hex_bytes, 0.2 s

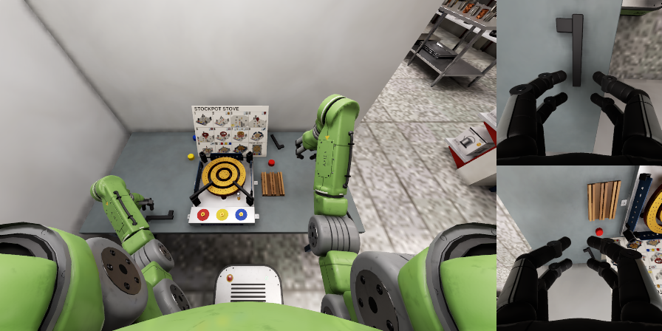R 231 522 425, 2 96 27, -100 0 7, 22, tips 18 -19 146, 18 19 147, -18 19 146, -18 -19 146. L -470 772 267, 0 100 0, 1 0 -100, 36, tips 18 26 146, 18 -26 146, -18 -26 146, -18 26 147. Base. Head 0 55. Camera 846, 0 82 57, 100 0 0

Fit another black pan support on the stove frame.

800800800800800800D398008008008008008008008008008008008007F57F3845800800800B73800800800800800800800800800800800800800800800800800
